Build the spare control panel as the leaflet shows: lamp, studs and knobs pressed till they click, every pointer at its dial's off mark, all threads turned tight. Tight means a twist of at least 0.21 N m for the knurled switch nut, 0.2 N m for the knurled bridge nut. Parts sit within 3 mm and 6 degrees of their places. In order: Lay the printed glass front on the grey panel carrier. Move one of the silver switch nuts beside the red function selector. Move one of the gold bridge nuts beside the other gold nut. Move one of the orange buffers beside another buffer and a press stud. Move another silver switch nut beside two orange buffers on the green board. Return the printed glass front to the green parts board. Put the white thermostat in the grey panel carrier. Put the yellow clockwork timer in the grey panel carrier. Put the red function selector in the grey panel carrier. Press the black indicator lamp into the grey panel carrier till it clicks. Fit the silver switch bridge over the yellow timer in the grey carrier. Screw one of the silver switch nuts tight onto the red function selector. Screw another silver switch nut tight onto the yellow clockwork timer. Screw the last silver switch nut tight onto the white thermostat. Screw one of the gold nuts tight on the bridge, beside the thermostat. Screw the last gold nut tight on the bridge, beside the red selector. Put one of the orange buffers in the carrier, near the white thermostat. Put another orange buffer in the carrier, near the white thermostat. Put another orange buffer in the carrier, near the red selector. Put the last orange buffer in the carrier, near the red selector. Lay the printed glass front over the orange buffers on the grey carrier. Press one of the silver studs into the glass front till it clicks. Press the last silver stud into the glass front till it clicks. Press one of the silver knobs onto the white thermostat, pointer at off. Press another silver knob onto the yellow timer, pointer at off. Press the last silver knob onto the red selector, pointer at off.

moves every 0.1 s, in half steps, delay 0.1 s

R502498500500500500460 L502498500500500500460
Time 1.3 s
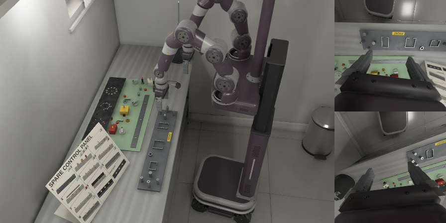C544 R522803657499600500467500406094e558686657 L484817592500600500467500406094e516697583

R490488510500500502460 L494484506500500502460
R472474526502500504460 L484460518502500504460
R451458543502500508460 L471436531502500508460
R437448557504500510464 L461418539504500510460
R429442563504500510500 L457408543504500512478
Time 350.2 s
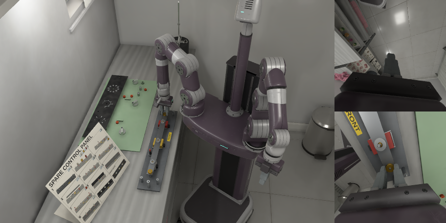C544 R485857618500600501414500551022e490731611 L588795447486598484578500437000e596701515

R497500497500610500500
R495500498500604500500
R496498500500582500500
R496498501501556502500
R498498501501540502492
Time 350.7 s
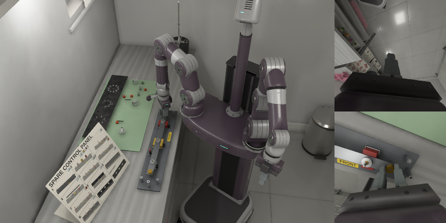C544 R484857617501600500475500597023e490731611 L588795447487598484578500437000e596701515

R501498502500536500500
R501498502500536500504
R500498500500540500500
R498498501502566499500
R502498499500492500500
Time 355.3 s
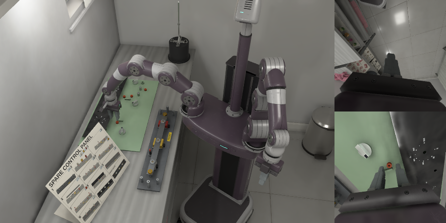C544 R409858610500600500406500533031e455751596 L588795447487598484578500437000e596701515

R502502499
R506522498
R509542496
R507548497
R506540498
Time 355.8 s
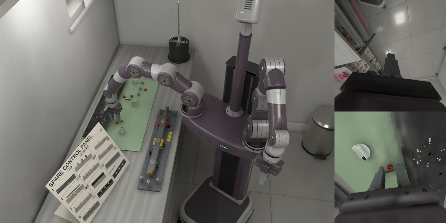C544 R410865610501600500406501533031e454756596 L588795447487598484578500437000e596701515

R502526499
R502512499
hold
hold
R502498499
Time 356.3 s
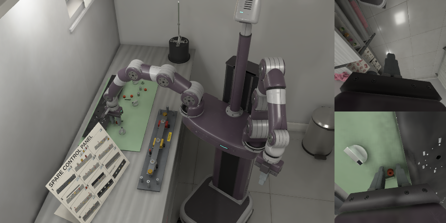C544 R410869609500600500406500533031e453759596 L588795447487598484578500437000e596701515

R502500499500500500481
hold
hold
hold
hold
R502496499501500502496
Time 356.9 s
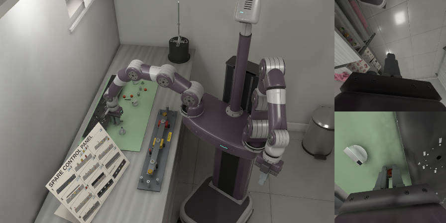C544 R410869609500600500406500533015e453759596 L588795447487598484578500437000e596701515

hold
R502498499500500500500
hold
hold
R502486499
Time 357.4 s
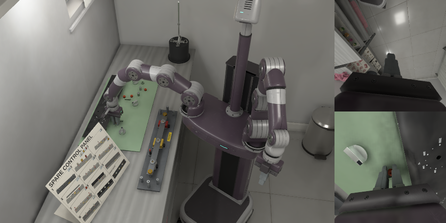C544 R410869609500600500406500533014e453759596 L588795447487598484578500437000e596701515

R505472496
R517454476500498500500
R530444450
R548456418500496500500
R562476393499496498500
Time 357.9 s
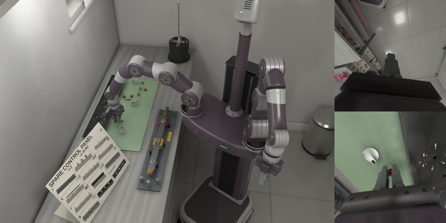C544 R415859600499600501405499532014e457747590 L588795447487598484578500437000e596701515

R568488382499494498500
R570490379497494499500
R571490379497494499500
R572490380
R572490380499494498500
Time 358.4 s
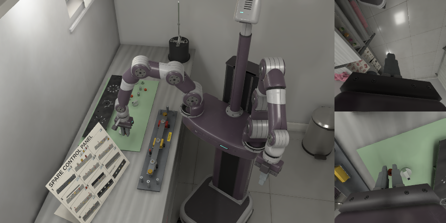C544 R433857569499600501404499527014e463737571 L588795447487598484578500437000e596701515

R570490381497494499500
R569490379497494499500
R570490381497494499500
R570490381
R570490381497496499500
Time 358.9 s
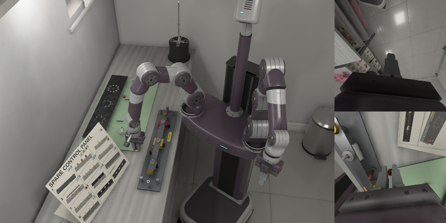C544 R451854538499600501403499522014e474732549 L588795447487598484578500437000e596701515

R569490379499494498500
R569490379499494498500
R569490379497494499500
R567492384
R556496406497496497500
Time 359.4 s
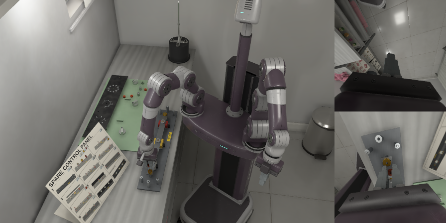C544 R468852507499600501402499518014e488732531 L588795447487598484578500437000e596701515

R540500431
R520502462497498499500
hold
R502500499
hold
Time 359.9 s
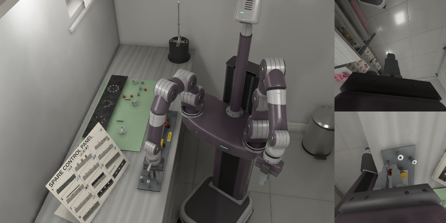C544 R474853498500600500401500516014e491734526 L588795447487598484578500437000e596701515

hold
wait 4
R509498495
R515498488
R512498491
hold
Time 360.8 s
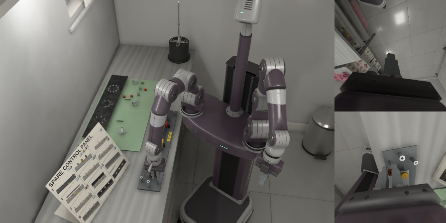C544 R476852496500600500401500516014e493734524 L588795447487598484578500437000e596701515

hold
R501498502
hold
hold
R499498503
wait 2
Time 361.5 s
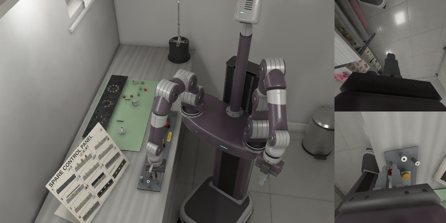C544 R476852496500600500401500516014e493734525 L588795447487598484578500437000e596701515

hold
R501500502
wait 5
R501500504
R501502504
R501506504
R501510502
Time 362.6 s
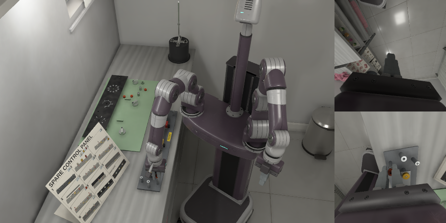C544 R476853496500600500401500516014e492734524 L588795447487598484578500437000e596701515

R501510502
R501510502
R499508503
R498508501
R500504500
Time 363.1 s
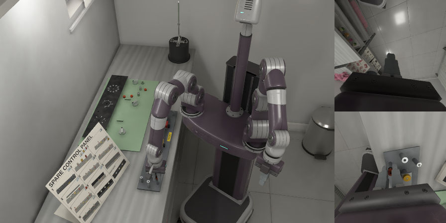C544 R476856496500600500401500516014e492737523 L588795447487598484578500437000e596701515

R502502499
R505500502
R503500503
R500500504
R497502503
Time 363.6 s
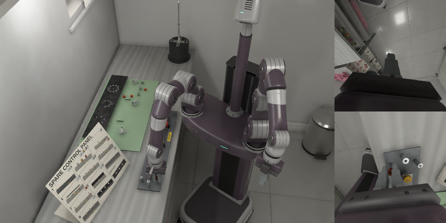C544 R476857496500600500401500516014e492737523 L588795447487598484578500437000e596701515

hold
R498502501
R500504500
R500506500
R501506502
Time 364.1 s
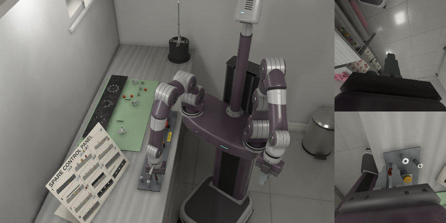C544 R476857496500600500401500516014e491738522 L588795447487598484578500437000e596701515

R501504502
hold
R501500502
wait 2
R499500503500500500514
hold
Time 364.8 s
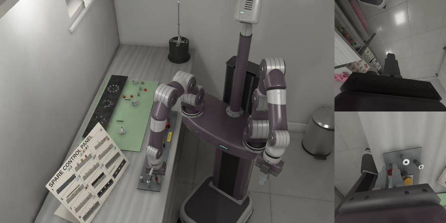C544 R476858496500600500401500516016e491738522 L588795447487598484578500437000e596701515

hold
hold
R501494502
R503484501
R499464509
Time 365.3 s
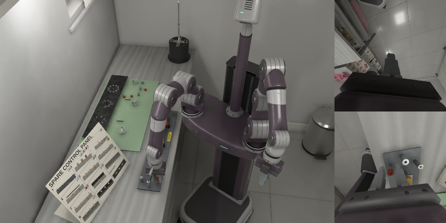C544 R476857496500600500401500516029e491737522 L588795447487598484578500437000e596701515

R493438526
R483434556502500499496
R472460594504500499500
R463488621506500498500
R460500631506500498500
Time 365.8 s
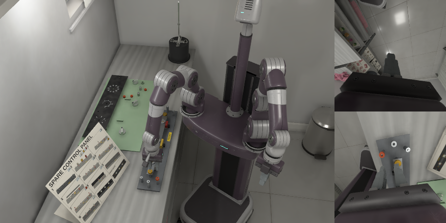C544 R470846513500600501401500516025e490727536 L588795447486598484578500437000e596701515

R458500632506500498500
R460500631506500500500
R461500633506500500500
R461500633506500500500
R460500631506500500500
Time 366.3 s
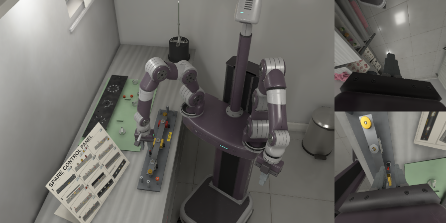C544 R459847547502600504401501516025e480724555 L588795447486598484578500437000e596701515

R458498632509500501500
R458498632
R458498632508500499500
R460498631
R457498630509500501500
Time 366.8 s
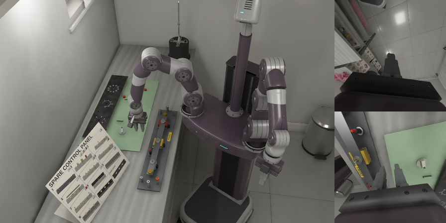C544 R448847581502600508401501516025e474726575 L588795447486598484578500437000e596701515

R458500632
R458498632508500499500
R458498632508500499500
R458498632
R458498632507498502500
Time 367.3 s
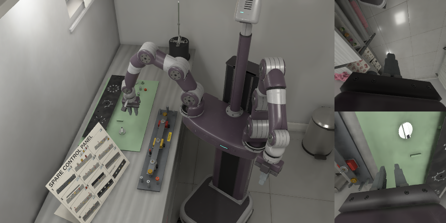C544 R437847614503599512401501516025e470731594 L588795447486598484578500437000e596701515

R458498632509498501500
R458500632
R458500632506500500500
R458498632506500500500
R458498632508500499500
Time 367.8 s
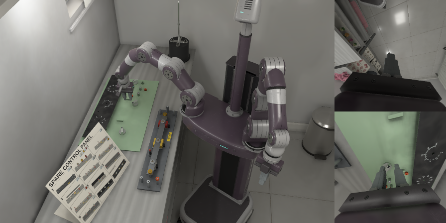C544 R425847648503599516401501515025e466743611 L588795447486598484578500437000e596701515

R460504626
R461518622507500502500
R469534599507500502500
R484554553
R496554517
